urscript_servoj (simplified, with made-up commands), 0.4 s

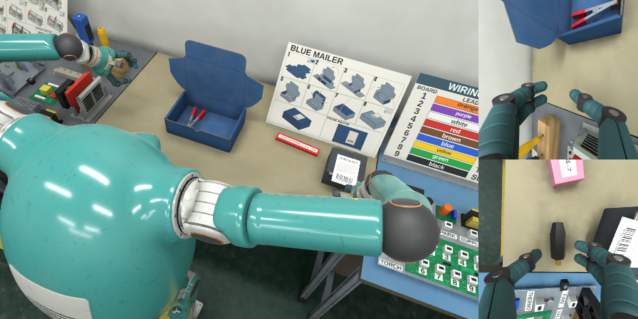R joints 23 114 -52 107 113 -34 -17, 335 -546 860, 23 6 -97, 93 27 24, 50, tips 0 -34 146, 12 33 147, -12 33 147. L joints 50 92 -43 129 63 -48 58, 483 277 986, 62 -25 -74, -76 0 -64, 34, tips 0 26 145, 12 -25 147, -12 -25 146. Torso joints 473. Base. Camera -243 -363 1734, 57 17 -80, 36 -93 5
right: servoj([0.4084, 1.9932, -0.9158, 1.8614, 1.9639, -0.5903, -0.2996])
right: rq_move(154)
right: set_thumb([0.000, -0.034, 0.146])
right: set_index([0.012, 0.033, 0.147])
right: set_middle([-0.012, 0.033, 0.147])
left: servoj([0.8721, 1.6065, -0.7435, 2.2524, 1.1059, -0.8305, 1.0185])
left: rq_move(187)
left: set_thumb([0.000, 0.026, 0.145])
left: set_index([0.012, -0.025, 0.147])
left: set_middle([-0.012, -0.025, 0.146])
set_torso([0.473])
set_base([0.000, 0.000, 0.0000])

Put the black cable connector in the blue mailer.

right: servoj([0.3799, 1.9264, -0.9199, 1.8694, 1.8233, -0.5130, -0.1586])
right: rq_move(173)
right: set_thumb([0.000, -0.029, 0.146])
right: set_index([0.012, 0.028, 0.147])
right: set_middle([-0.012, 0.028, 0.147])
left: servoj([0.8713, 1.6071, -0.7432, 2.2522, 1.1064, -0.8294, 1.0181])
